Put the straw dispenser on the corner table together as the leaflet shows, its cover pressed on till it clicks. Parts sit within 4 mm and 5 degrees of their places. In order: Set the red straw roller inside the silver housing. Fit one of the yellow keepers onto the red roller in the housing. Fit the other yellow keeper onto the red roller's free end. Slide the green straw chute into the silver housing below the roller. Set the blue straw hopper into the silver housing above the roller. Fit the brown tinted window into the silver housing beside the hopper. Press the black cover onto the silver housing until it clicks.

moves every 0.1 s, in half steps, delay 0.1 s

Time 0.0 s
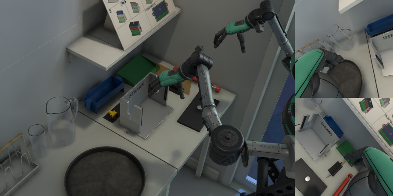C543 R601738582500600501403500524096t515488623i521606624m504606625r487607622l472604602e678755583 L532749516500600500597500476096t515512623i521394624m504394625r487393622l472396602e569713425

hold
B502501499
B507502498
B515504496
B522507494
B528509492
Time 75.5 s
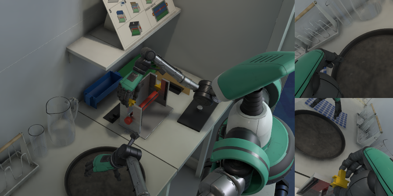C543 R498791548496599490434490425029t515524624i521571626m504564624r488562622l473564609e582792566 L476810463500600500595500468096t515512623i521394624m504394625r487393622l472396602e527746375

Rt502516497
Rt502518496i499486497m500498500l500499500
Rt502516496m500498499
R501500498503500499500t502514497i500487497m500499499
R501500498504502501500t501510498i500489498
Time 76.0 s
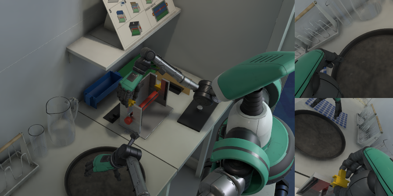C543 R498791548496599490434490425027t515525625i520571626m504563625r488562622l473563609e582792566 L476810463500600500595500468096t515512623i521394624m504394625r487393622l472396602e527746375

R501502498t501509499i500490498m500501501
R501506498t501508498i499491498m500502501
R500508500t501507498
R500508500t501506498i500493498
R500508500t501507499i500492499
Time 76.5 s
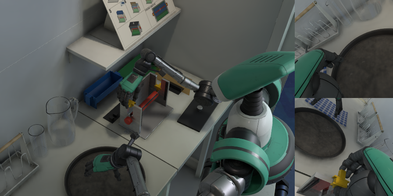C543 R498793547496600492434492426029t515524625i521571626m504564625r488562622l473563609e583793566 L476810463500600500595500468096t515512623i521394624m504394625r487393622l472396602e527746375

R500508500t501512498i500490498m500499500
Rt502517496i499487497m500498499
Rt502518496i499486497m500497499
Rt502515496i499488497m500499499
Rt502513497i500489497
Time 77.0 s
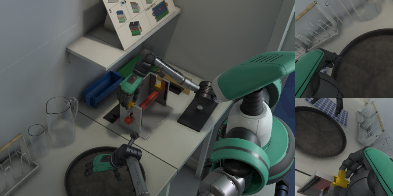C543 R498794548496600492434492426027t515525625i521571626m504562624r488562622l473563609e583793566 L476810463500600500595500468096t515512623i521394624m504394625r487393622l472396602e527746375

R501504498t502511498i500490498m500501501
R501512498t502510498
R501522498t502512497i499488497
R500530500t502511498i499489498
R500534500t502510498i499490498m500500499e511514491
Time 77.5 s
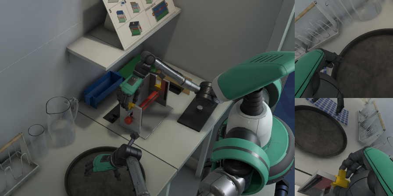C543 R498798547496600492434491426028t515525625i521571626m504563625r488562622l473563609e585794566 L476810463500600500595500468096t515512623i521394624m504394625r487393622l472396602e527746375

R502538501e512514489
R501536498502500501500t501509498i500491498
R501528498t501510498i500489497
R502520501t502512497i500488497
R502518501t503514497i499488497
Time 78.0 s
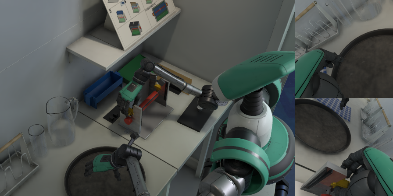C543 R498806547495600493434492426028t515524625i521571626m504563624r488562622l473563609e588797564 L476810463500600500595500468096t515512623i521394624m504394625r487393622l472396602e527746375

R500518500t503516496i499487497m500499500
R501516498
R501510498t503517496i500486497
Rt503516497
Rt503515497i500487497
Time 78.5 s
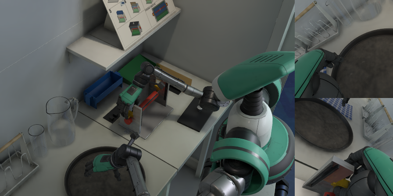C543 R498810548495600493434492426027t515525625i521571626m504563624r488562622l473563609e589798563 L476810463500600500595500468096t515512623i521394624m504394625r487393622l472396602e527746375

hold
Rt503512497i499489497
Rt501506499i499494499
R500498500t500501500i500500501
Rt500499500i500501500m500501500r500501500l500501500
Rt500499500i500501500m500502500r500502500l500502500
Rt500498500i500502499m500503500r500503500l500503500
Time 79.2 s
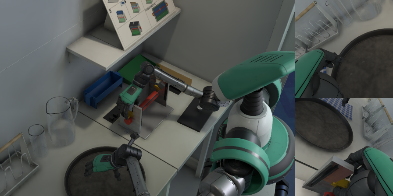C543 R498810548496600493434492426030t514523625i521573626m504563624r488562622l473563609e589798563 L476810463500600500595500468096t515512623i521394624m504394625r487393622l472396602e527746375

Rt500498500i500503500m500504500r500504500l500503500
Rt501493500i500507500m500511501r500511500l500512500
Ri500505500m500511501r500511500l500513500
Ri500501500r500510500l500510500
hold
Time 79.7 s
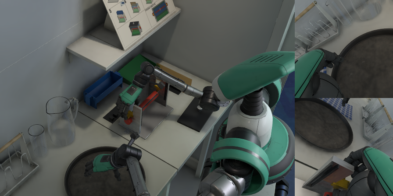C543 R498810548496600493434492426044t515517625i521579626m504574625r488573622l473575609e589798563 L476810463500600500595500468096t515512623i521394624m504394625r487393622l472396602e527746375

hold
R500492500i500499499l500501500
R500480500
R500466500t500501500
R500456500m500501500
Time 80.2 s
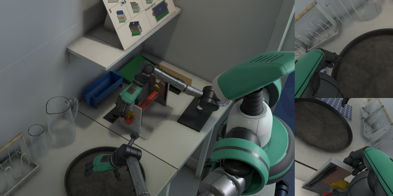C543 R498808547495600493434492426047t515516625i521577625m504577625r488578622l473580609e588798564 L476810463500600500595500468096t515512623i521394624m504394625r487393622l472396602e527746375

R500448500
R500442500
R500440500
R500440500
R500450500
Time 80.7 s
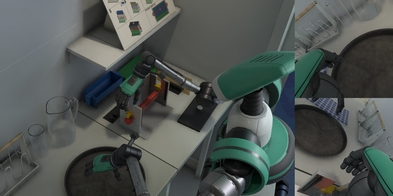C543 R498793548495600493434492426046t515516625i521577625m504578625r488578622l473580609e582792566 L476810463500600500595500468096t515512623i521394624m504394625r487393622l472396602e527746375

R500464500
R500482500
R500492500
hold
hold
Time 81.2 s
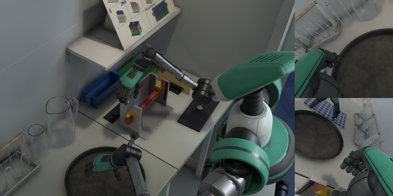C543 R498787548495600493434492426046t515516625i521577625m504578625r488578622l473580609e580790567 L476810463500600500595500468096t515512623i521394624m504394625r487393622l472396602e527746375

hold
Rt500499500i500502501
Rt500492501i501510502m501505501r500493498l500498500
Rt500482501i502516502m501515502r501473484l503482496
Rt500476499i502522499m502523501r502464464l506462479
Rt500480497m502522499r502474451l505465462
Ri501510497r501491464l502482458
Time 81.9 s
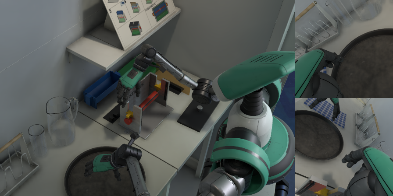C543 R498787548495600493434492426094t515492624i523601626m506600627r490541584l478542587e580790567 L476810463500600500595500468096t515512623i521394624m504394625r487393622l472396602e527746375

Rr500500482l501496476
Rr500500495
Rt500501500i500502500l501500496
R507498507500502500500t500506502i500497500m500494500
R517496518500508500500t500511501i500490500m500489500
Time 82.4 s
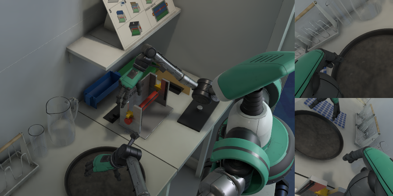C543 R498787548495600493433492426096t515490624i523601626m506604626r490540566l479539560e581790567 L476810463500600500595500468096t515512623i521394624m504394625r487393622l472396602e527746375

R531494540498518499500t500515501i500488500m500489500l500500499
R545492566497526501500i500490500m500489500e546516518
R555494584500534500500t500510500i500490500m500488500e555516522
R555496591502538497500t500511500i500489500m500488500
R553498595501538496500t500511500i500490500m500488500
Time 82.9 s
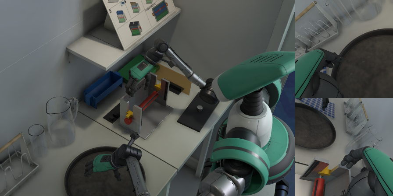C543 R509785565494600494417492445060t515509625i523582626m506585626r490540566l479539560e593794572 L476810463500600500595500468096t515512623i521394624m504394625r487393622l472396602e527746375

R552498596501538496500t500510500i500489500m500488500
R551498598501538496500t500509500i500488500m500488500
R548498601503538495500t500509500i500487500m500487500
R546500602503538495500t500510500i500493500m500494500e536496514
R544502601501538496500t500510500i500495500m500494500
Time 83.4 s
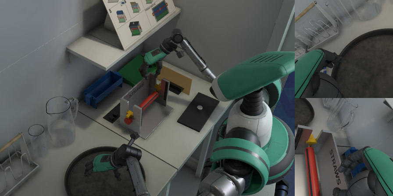C543 R521785588495600496404494473029t515523625i523566626m506567626r490540566l479539560e603793577 L476809463500600500595500468096t515512623i521394624m504394625r487393622l472396602e527746375

R539512597501538496500t500505499i500495499m500496499r500500499
R533524596503538492500t501516495i499490497m500489496r500500497l500501498
R521546588502536489500t500503499i500499499m500498499r500501500l500501500
R507568577502536487500t499498501i501504501m500502501r500500501l500500501
R490584563501534484500
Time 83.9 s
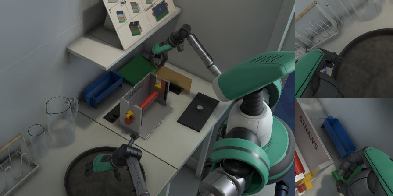C543 R529792613500600497400501506009t516536623i523559624m506559624r490540565l478540559e611792580 L476809463500600500595500468096t515512623i521394624m504394625r487393622l472396602e527746375

R473592552500534481500t500497501
R461596544499532483500
R455596540499532483500
R461588544498530482500
R473574552494528480500
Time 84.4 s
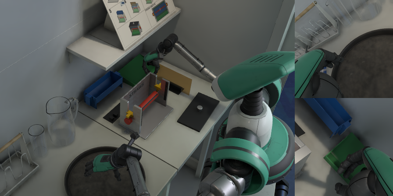C543 R522816626515598492408517535017t515531624i524563626m506562625r490540566l478539560e605792579 L476810463500600500595500468096t515512623i521394624m504394625r487393622l472396602e527746375

R485552555494522480500
R494530553495514482500
R497514544496510488500
R495506530498506492500
R495504516501502496500
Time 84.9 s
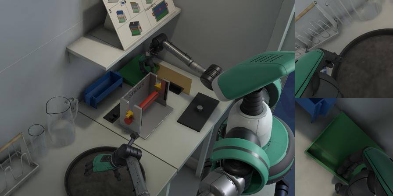C543 R520826638528594482419534548017t515531624i524563626m506562625r490540566l478539560e591782582 L476810463500600500595500468096t515512623i521394624m504394625r487393622l472396602e527746375

hold
hold
hold
R498500499
R498508499500502500500
R498518496
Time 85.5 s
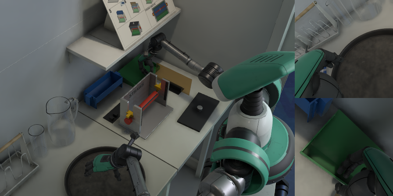C543 R519826640529594482419534548017t515531624i524563626m506562625r490540566l478539560e588779582 L476810463500600500595500468096t515512623i521394624m504394625r487393622l472396602e527746375

R499522497
R500522500
R500520500
R500516500t500503500i500496500m500498500
R500510500t500505500i500494500m500495500
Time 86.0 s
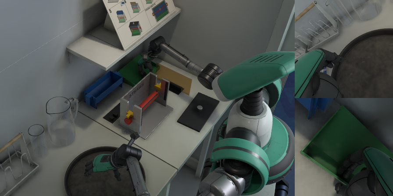C543 R519831639529594482420535549017t515531624i524563626m506562625r490540566l478539560e588780581 L476810463500600500595500468096t515512623i521394624m504394625r487393622l472396602e527746375

Ri500495500
R501506498t500504500i500495500m500495500
R501506498t500504500i500496500m500495500
Rt500499500m500495500
Ri500502500m500495500
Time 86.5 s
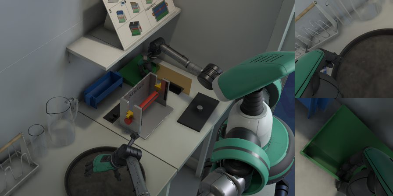C543 R519833639529594482420534549004t515536625i524553625m506555625r490540566l478539560e587780581 L476810463500600500595500468096t515512623i521394624m504394625r487393622l472396602e527746375

R503504499500500500500t501516495i498494498m500495497r500500499l501500499
Rt503531487i497488495m499490493r500500497l501500497
Rt506540478i496482491m498485489
Rt505538479r500500497l501500497
Rt505538479i496482491m498484490r500500497l501500497
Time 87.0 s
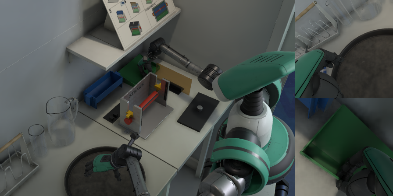C543 R519833639529594483419534549000t515538624i523552625m506552624r490540564l479539557e588781581 L476810463500600500595500468096t515512623i521394624m504394625r487393622l472396602e527746375

R500492500501500503500r500500497
R501482498503500507500r500500497l500500498
R501468498506500509500r500501497l500500498
R501460498507500512500
R501454498507500514500r500501498l500501498
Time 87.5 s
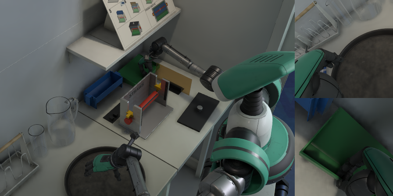C543 R519829639523596486418527550000t515539624i523552625m507552624r490540559l479539553e593784581 L476810463500600500595500468096t515512623i521394624m504394625r487393622l472396602e527746375

R501454498511500517500
R503454499511500517500
R503454499510500518500t505534481i495480490m498482489r499501499l500501499
R503456499510500518500
R503458499510500518500
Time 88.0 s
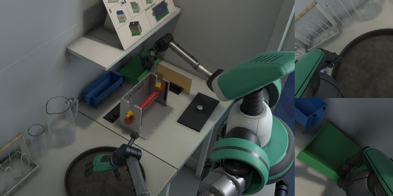C543 R519818640510599494415512552000t515541623i524553626m507554625r490541557l479540552e600788581 L476810463500600500595500468096t515512623i521394624m504394625r487393622l472396602e527746375

R503466499509500515500t505532483i495478489m498480487r500502499l500501499
R503476499505500511500
R500488500
hold
R500498500502500501500
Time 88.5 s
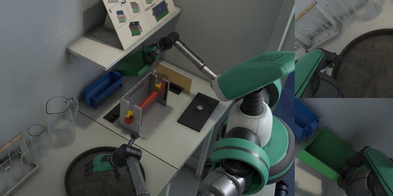C543 R519811640499600500415499552000t515542623i523554626m507554626r490543556l478542550e604790580 L476810463500600500595500468096t515512623i521394624m504394625r487393622l472396602e527746375

hold
hold
R501500498
Rt505531483i496477488m497479486 L500496500
R500500500e497494493 L500488500e504502498
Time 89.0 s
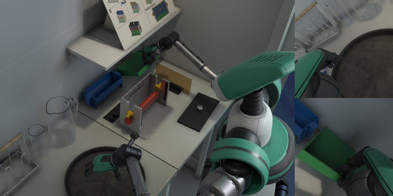C543 R519811640499600500415499552000t515542623i523554626m507554626r490543556l478542550e605790580 L476810463500600500595500468096t515512623i521394624m504394625r487393622l472396602e527746375

R500500500e497486491 L500480500e506498499
Re501478491 L501476498e507490500
Re503476492 L503474499e507484500
Re504472491 L501468498e507478500
Re502466489 L500462500e509472501
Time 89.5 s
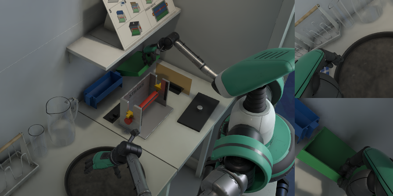C543 R519811640499600500415499552000t515542623i523554626m507554626r490543556l478542550e605787578 L476804463500600500595500468096t515512623i521394624m504394625r487393622l472396602e528744375

Rt505530484e503462488 L500460500e509470501
Re503460488 L500458500e509466501
Re502460489 L501458498e509464501
Re500460488 L501456498e509464501
Rm497478485e499458490 L500458500e508466503
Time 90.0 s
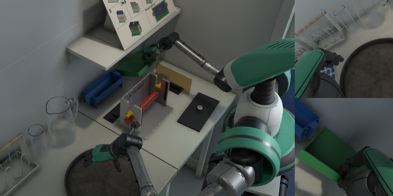C543 R519812640499600500415499552000t515542623i523554626m507554626r490543556l478542550e605777576 L476794463500600500595500468096t515512623i521394624m504394625r487393622l472396602e530736375

Re499458490 L500460500e508466503
R501496498e498460492 L500462500e506466502
Re497464491 L501464498e506470502
Re497468493 L500468500e506476502
Re496472495 L500474500e504480501
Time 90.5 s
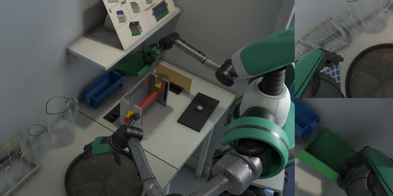C543 R519812640499600500415499552000t515542623i523554626m507554626r490543556l478542550e604764573 L476782463501600500595499468096t515512623i521394624m504394625r487393622l472396602e532726376

R500496500e498478496 L500480500e504486501
Rt505529485i495477488e498484499 L500484500
L501490498
L501496498
hold
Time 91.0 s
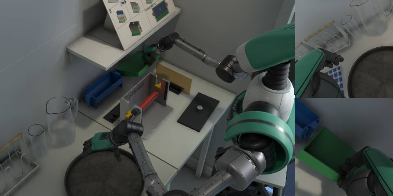C543 R519811640499600500415499552000t515542623i524553626m507554626r490543556l478542550e604760572 L476779463501600500595499468096t515512623i521394624m504394625r487393622l472396602e533724376

hold
hold
R504482501504500505500
R507464500508502510500
R511444495511504512500
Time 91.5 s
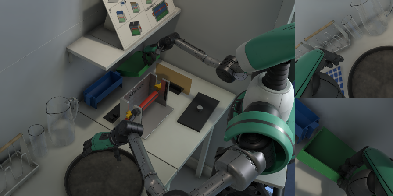C543 R519811640498600501415498552000t515542623i524553626m507554626r490543556l478542550e605761572 L476779463501600500595499468096t515512623i521394624m504394625r487393622l472396602e533724376

R514432483515508514500m498477484
R519420464518516517500
R523418443521522516500
R524430423520522513500
R526446407518522512500
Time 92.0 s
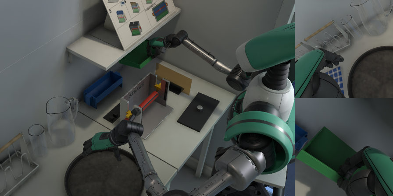C543 R524791632486597519424477561000t515541623i524553626m506554626r490543556l478542550e620771563 L476779463501600500595499468096t515512623i521394624m504394625r487393622l472396602e533724376

R527460398516520513500
R528468396514518512500
R529478394513516509500t505529486
R530486393515514510500e547518425
R531496391515512510500e563508441
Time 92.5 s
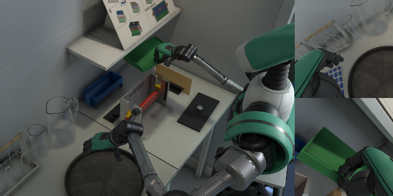C543 R530783609481592533437463568000t515541623i524553626m506554626r490543556l478542550e628779546 L476779463501600500595499468096t515512623i521394624m504394625r487393622l472396602e533724376

R533504392515510510500e572496459
R536514394517506511500e574492460
R538522395517504511500e577486470
R542528396515500510500e577480470
R544530400515496510500e579472463
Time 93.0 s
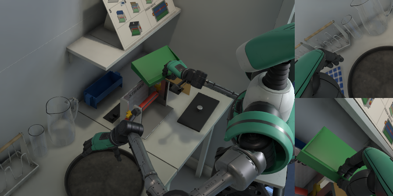C543 R540785580475584549448446566000t515541623i524553626m506554626r490543556l478542550e651777533 L476779463501600500595499468096t515512623i521394624m504394625r487393622l472396602e533724376

R551532404514490512500e584462467
R559532407512484510500e590450483
R566534414511478509500e593438504
R569538421507472507500e587428524
R568550430497472501500e571430535
